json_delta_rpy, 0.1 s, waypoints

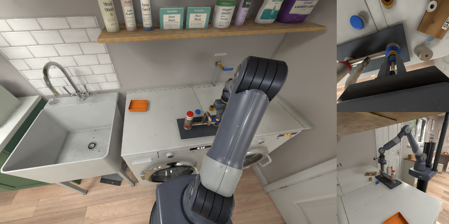R 475 -267 114, 0 0 -100, -5 -100 0, 19. Camera 19 139 722, 66 -11 -75, -17 -99 0

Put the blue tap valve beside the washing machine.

{"arm": {"position": {"x": 0.3, "y": -0.2, "z": 7.3}, "rotation": {"roll": 0.1, "pitch": 0.1, "yaw": 0.3}, "grip": 0.08}}
